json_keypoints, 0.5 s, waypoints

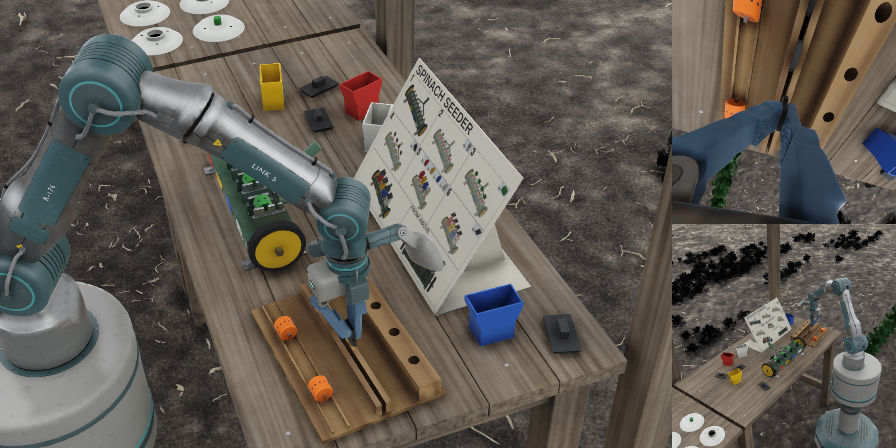R 389 -395 90, 0 0 -100, 95 -30 1, 4. Base. Camera -284 -1196 1196, 48 59 -64, 75 -66 -5
{"arm": {"points": [388.3, -394.8, 210.4, 377.2, -391.6, 90.3, 400.5, -398.9, 90.5]}, "base": [0.0, 0.0, 0.000]}

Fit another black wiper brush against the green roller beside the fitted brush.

{"arm": {"points": [444.9, -232.4, 283.6, 436.9, -228.6, 163.5, 455.8, -235.0, 163.7]}, "base": [0.1, 0.2, 0.000]}
